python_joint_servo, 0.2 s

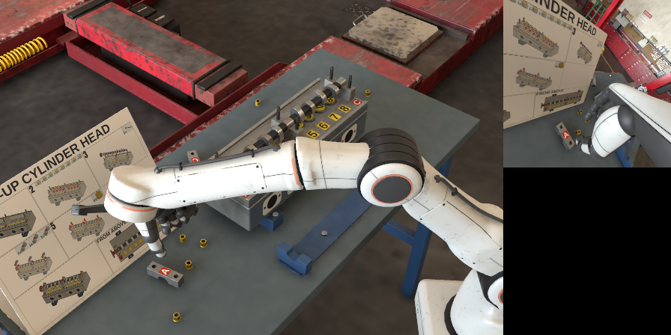R joints -3 40 65 -67 102 67, 721 -93 122, -9 2 -100, -2 -100 -2, 23, tips 21 36 176, 22 98 178, 9 62 105, -14 57 94, -30 56 84. Torso joints 416. Base. Camera 478 805 1178, 5 -73 -68, -100 -7 0
arm.servo_j([-0.053, 0.695, 1.129, -1.174, 1.777, 1.170])
arm.gripper.move(0.023)
arm.move_thumb(0.021, 0.036, 0.176)
arm.move_index(0.022, 0.098, 0.178)
arm.move_middle(0.009, 0.062, 0.105)
arm.move_ring(-0.014, 0.057, 0.094)
arm.move_little(-0.030, 0.056, 0.084)
torso.move(0.416)
base.move(0.000, 0.000, 0.000)

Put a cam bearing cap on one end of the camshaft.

arm.servo_j([-0.056, 0.758, 1.082, -1.188, 1.845, 1.278])
arm.move_index(0.021, 0.097, 0.178)
arm.move_middle(0.009, 0.062, 0.106)
arm.move_ring(-0.014, 0.057, 0.093)
